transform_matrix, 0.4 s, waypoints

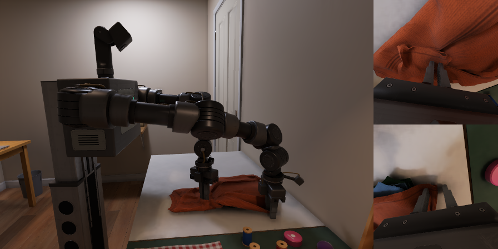R 678 -156 14, 2 6 -100, 2 -100 -6, 34. L 442 -67 20, 1 -9 -100, 78 -62 7, 10. Base. Camera 403 -848 468, -3 98 -18, 100 3 -2
right matrix: 1.000 0.017 0.017 0.678 0.016 -0.998 0.060 -0.156 0.018 -0.060 -0.998 0.014; gripper: 0.034
left matrix: 0.627 0.779 0.011 0.442 0.776 -0.624 -0.095 -0.067 -0.067 0.068 -0.995 0.020; gripper: 0.010
base: 0.000 0.000 0.000

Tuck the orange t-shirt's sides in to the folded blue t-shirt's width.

right matrix: 1.000 0.017 0.017 0.677 0.016 -0.998 0.060 -0.153 0.018 -0.060 -0.998 0.011; gripper: 0.017
left matrix: 0.627 0.779 0.010 0.442 0.776 -0.624 -0.095 -0.067 -0.068 0.067 -0.995 0.019
